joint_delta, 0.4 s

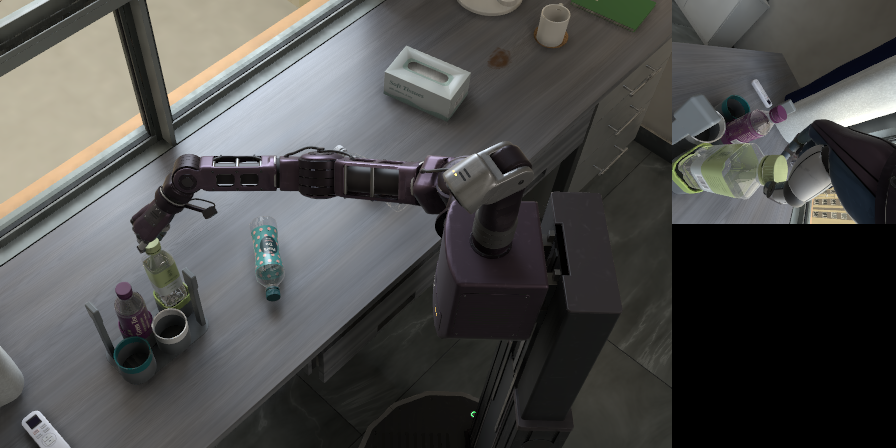R joints 64 25 -42 40 69 -55 -58, 700 -219 234, 25 -15 -96, 64 77 5, 19, tips 14 17 104, 12 60 105, 6 38 52, -9 36 47, -18 35 43. Torso joints 788. Base. Camera 278 797 1747, 2 -58 -81, -100 -3 0

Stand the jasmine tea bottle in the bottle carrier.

R447532475631440526575485t501511498i502489497m500500500r500500500l500500500 B500500500
